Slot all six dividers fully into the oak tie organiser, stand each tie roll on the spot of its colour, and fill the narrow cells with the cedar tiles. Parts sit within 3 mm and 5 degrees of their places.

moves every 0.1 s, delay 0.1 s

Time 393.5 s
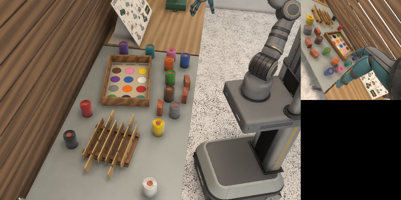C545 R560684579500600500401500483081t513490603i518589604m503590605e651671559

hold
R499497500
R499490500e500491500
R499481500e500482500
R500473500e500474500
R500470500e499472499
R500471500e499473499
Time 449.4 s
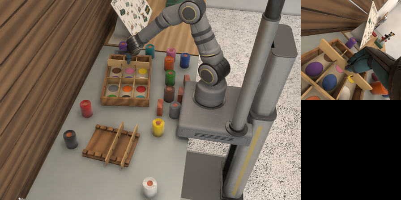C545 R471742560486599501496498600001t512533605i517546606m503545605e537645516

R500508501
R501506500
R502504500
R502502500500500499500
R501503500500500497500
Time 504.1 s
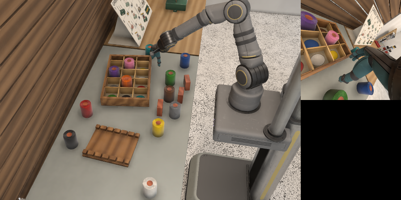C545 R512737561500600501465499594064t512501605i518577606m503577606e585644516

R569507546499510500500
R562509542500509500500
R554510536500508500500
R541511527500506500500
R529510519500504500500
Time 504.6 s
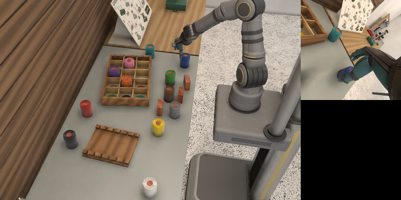C545 R539741579500600500479500598064t512501605i518577606m503577606e593642515

R516508511
R507504505
hold
hold
hold
hold
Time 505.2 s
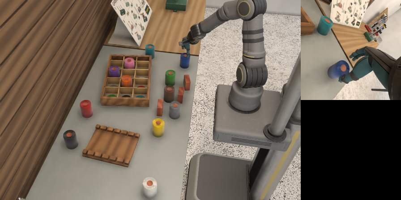C545 R545743583500600500481500598064t512501605i518577606m503577606e593643516

R499510500500501500500
R499520499
R499526500
R500523500
R500515500
hold
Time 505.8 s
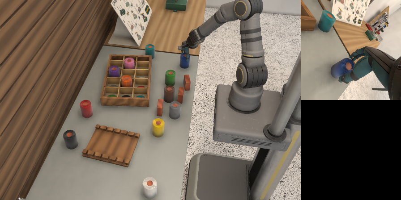C545 R545750583500600500482500598064t512501605i518577606m503577606e591646521

hold
hold
Rt500502500i500498500m500497500
Rt500504500i500496500m500495500
hold
Rt500504500i500496500m500495500
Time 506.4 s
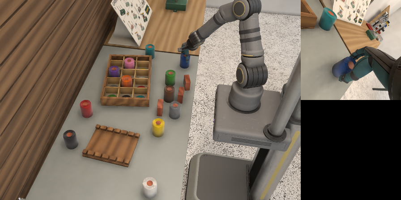C545 R545752582500600500482500598057t513504605i518574606m503573606e591646522

Rt500504500i500496500m500495500
Rt500504500i500496500m500495500
Rt500504500i500496500m500495500
Rt500504500i500495500m500495500
Rt500499500m501500500
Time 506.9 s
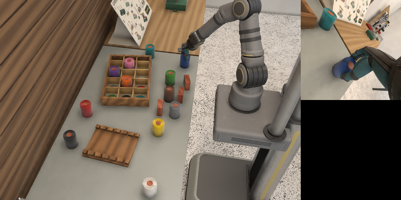C545 R545752583500600500482500598048t513508605i518569606m503568606e591646522

Rt500500499i500499500m500499500
Rt500507500i500497500m500497499
Rt501515499i500493499m500495499
R500498500t501518498i500490498m500494498
R499491500t501517498
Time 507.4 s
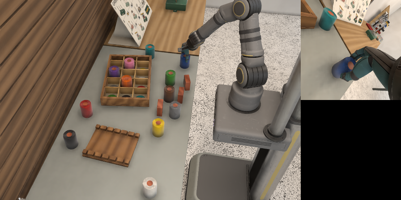C545 R545752582500600500482500598046t513509605i518567605m503567605e591646522

R496482498500499500500t501518498i499489499m500492499
R484476493500496500500
R469473487500493500500
R450474479500489499500
R436474473500486499500
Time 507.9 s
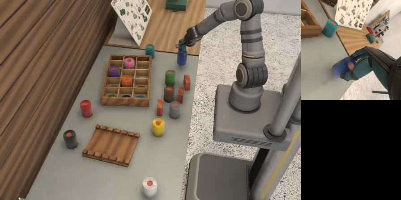C545 R536743579500600500475500597045t513509605i517567606m503566606e590643517

R427477468500484500500e487505505
R423479467500484500500
R423481466500484501500
R422483466500483501500
R422485466500483501500
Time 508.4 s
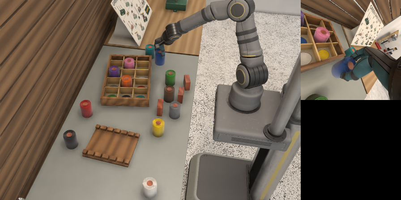C545 R507734567500600500455500589045t513509605i517567606m503566606e585646519

R424488467500483500500
R430491470500485500500
R440494474500487500500
R454499481500490501500t499518497m501493498
R467502486500493501500
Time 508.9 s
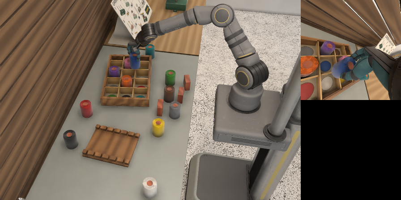C545 R475730553501600500435501576045t513509605i517567606m503566606e568659525

R481503492500496501500
hold
hold
hold
R500506502501500502500
R500512502t502518498
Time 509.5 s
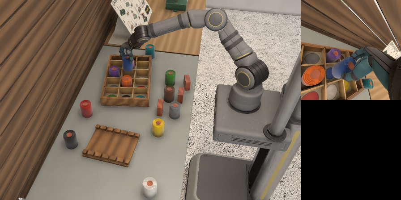C545 R470731551500600500432500574045t511509604i517567606m503567606e564661525

R500521502
R500526501500500501500
R500530500
R500531500
R500528500
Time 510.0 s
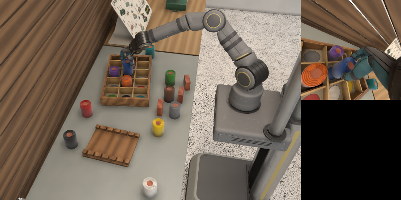C545 R470741551498600501432498574045t512509604i517567606m503566605e562664526

R500524500
R500518500
R500513500
R500507500
hold
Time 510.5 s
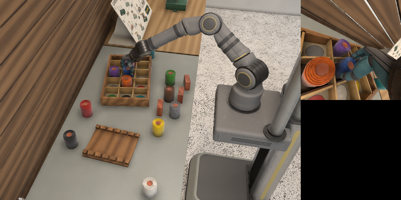C545 R470749551498600501432498574045t512509604i517567606m503566605e560667527

hold
Rt501513499i500492499m500494499
Rt500505500i500497500m500498500
Rt500499500i500501500m500501500
Rt500499500
Rt500498500i500502500m500502500
Rt500498500i500502500m500502500
Rt500495500i500506500m500507500
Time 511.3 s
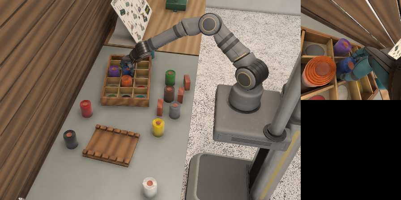C545 R470750551498600501432498574050t512506604i518570606m503569606e560667527

Rt500494500i500508500m500509500
Rt500496500
hold
R500498500
R500490500
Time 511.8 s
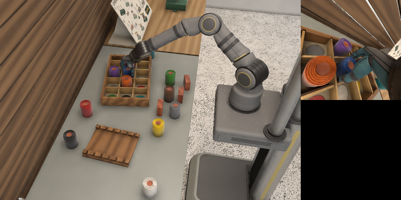C545 R470750551498600501432498574063t512502604i518577606m503577606e560667526

R500480501
R503474507500501500500
R508475515500503500500
R517479531500506499500
R525484546500509499500
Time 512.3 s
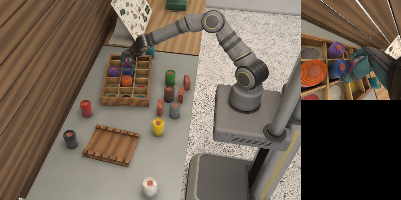C545 R471742554498600501434498575064t512501604i518577606m503578606e562664527

R532489561500512499500
R537493570500514499500
R539498573499515499500
R539502572499515500500
R535506565500513500500
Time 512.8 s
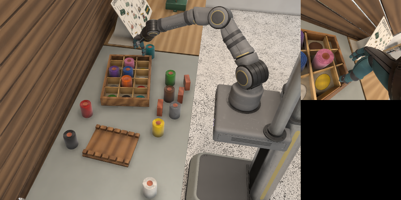C545 R486738581500600500449500586064t512501604i518577606m503578606e570664532

R530509557500511500500
R522512542500508499500
R515513529500506499500
R508510515
hold
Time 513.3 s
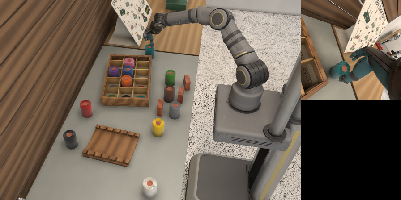C545 R497742602500600500462500592064t512501604i518577606m503578606e573670539

hold
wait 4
R499500499
hold
hold
hold
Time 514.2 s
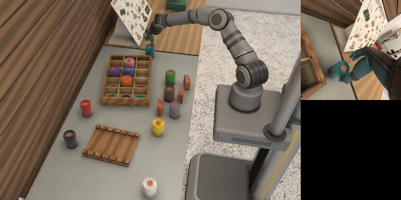C545 R497743602500600500462500592064t512501604i518577606m503578606e573671540

R501510500
R501520500
R501527500
R500524499
R500515499
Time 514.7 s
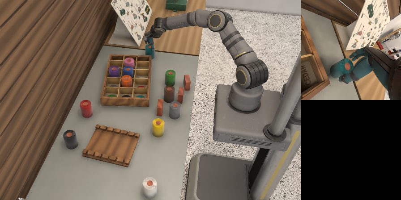C545 R498749602500600500462500593064t512501604i518577606m503578606e572673540

hold
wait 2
Rt501503500i500499500m500498500
Rt501505500i500497500m500495500
Rt500505500
Rt500505500i500497500m500495500
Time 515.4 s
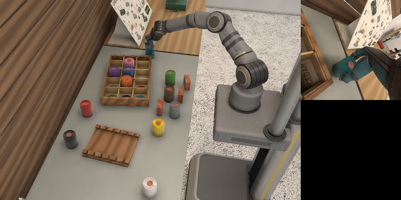C545 R498752602500600500462500592058t513504604i518576606m503575606e572675541

Rt500505500i500496500m500495500
Rt500505500m500495500
Rt500504500i500496500m500495500
Rt500499500i500496500m500499500
Rt500499500i500496500
Ri500496500
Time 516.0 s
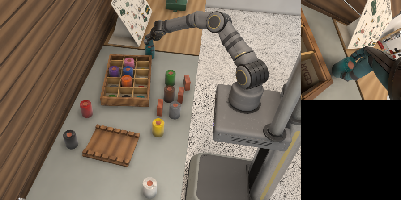C545 R498752602500600500462500592049t513508604i518570606m503569606e572675541

Rt500505500i500499500m501498499
Rt500512499i500496499m501496499
Rt501518498i500492499m500494499
Rt501518498i500491499m500494499
R499498500t501518498i499489499m500492499
R499489500
R499476498
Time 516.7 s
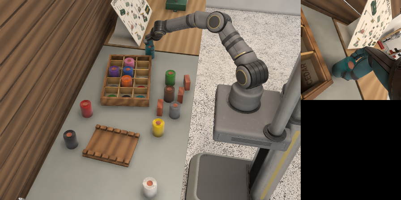C545 R498752602500600500462500592045t513511605i518569605m503569605e572675541

R499460491500498500500
R498450480500496500500
R496448462500492500500
R494452445500489500500
R492463431500486500500
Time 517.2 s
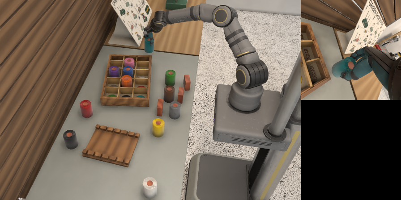C545 R496734594500600500457500590045t513510605i517568605m503568606e576665537

R491472423500485500500
R490483419499484500500
R490490417499483500500
R489497416499483500500
R489501416499482500500
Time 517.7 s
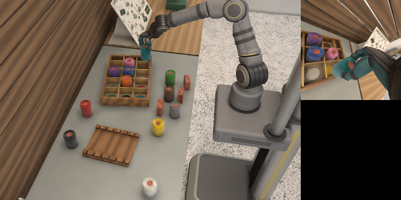C545 R492724557499600501435499576045t513510605i517568605m503568606e582648522

R489505417499483499500
R490508420499483499500
R491510428500485500500
R493512438500487500500
R495512454500491500500
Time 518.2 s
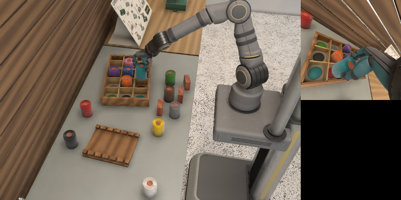C545 R487727526500600501420499560045t513510605i517568605m503568606e581645514

R496512468499493500500
R498509483
R499505493
hold
hold
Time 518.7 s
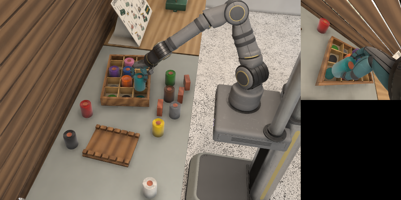C545 R486731515500600500415500553045t513510605i517568605m503568606e578645512

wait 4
R500500501
hold
hold
R500504500502500499500
R500509499503500498500
R500518499
R500524500
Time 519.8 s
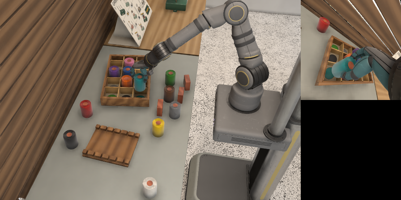C545 R486732515501600501415500553045t513510605i517568605m503568606e577646513

R500530501
R500532500
R500530500
R500526500
R500519500
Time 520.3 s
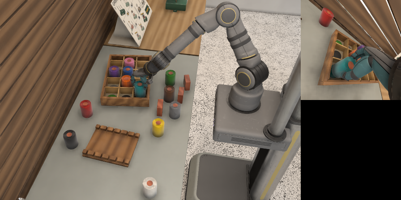C545 R486744515502600502415500553045t513510605i517568605m503568606e570650515

R500514500
R500507500
hold
R500501500
hold
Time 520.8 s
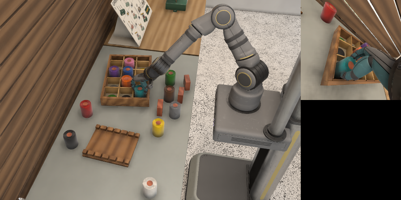C545 R486750515501600502415500553045t513510605i517568605m503568606e568652516

hold
Rt500513498i500492499m500494499
Rt500504500i500497500m500498500
Rt500499500i500501500m500501500
Rt500499500
Rt500498500i500502500m500502500
Rt500498500i500502500m500503500
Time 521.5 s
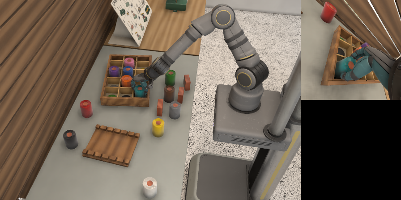C545 R486750515501600502415500553050t513508605i518570605m503570606e567652516

Rt500494500i500506500m500506500
Rt500493500i500507500m500507500
hold
Rt500497500
R500498500m501501500
R500490500
